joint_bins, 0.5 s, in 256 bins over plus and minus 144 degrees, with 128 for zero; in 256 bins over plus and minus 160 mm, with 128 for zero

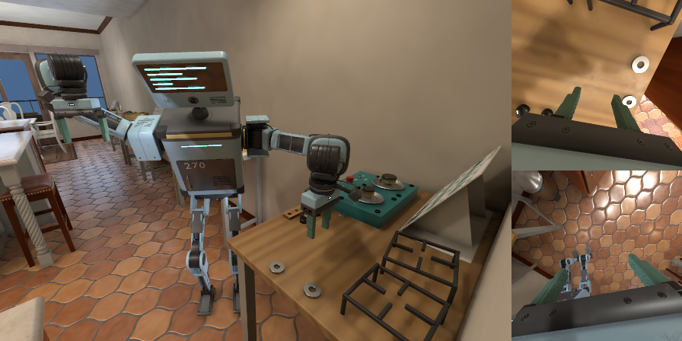R joints 8 123 57 107 -49 107 -134, 375 -325 1196, 0 0 -100, 0 -100 0, 110. L joints 116 49 -76 75 85 -101 -119, 595 380 958, 0 0 -100, 59 -81 0, 57. Torso joints 383. Base. Camera 1129 181 1343, -94 5 -35, 6 100 -2

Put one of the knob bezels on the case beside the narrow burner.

128 128 128 128 128 128 128 255 128 120 128 117 126 129 126 131 128 128 128 128
